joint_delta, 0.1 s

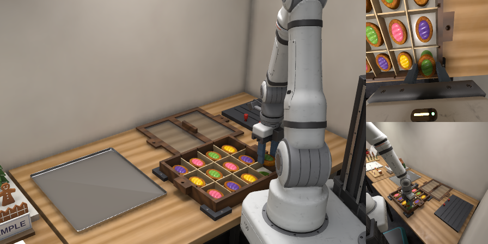R joints 103 17 142 1 21 -35, -10 -314 77, 0 0 -100, -93 -38 0, 44. Torso joints 540. Base. Camera 611 861 869, -25 -85 -46, -96 28 1

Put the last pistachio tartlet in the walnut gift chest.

R500521502501478499497 B500500500
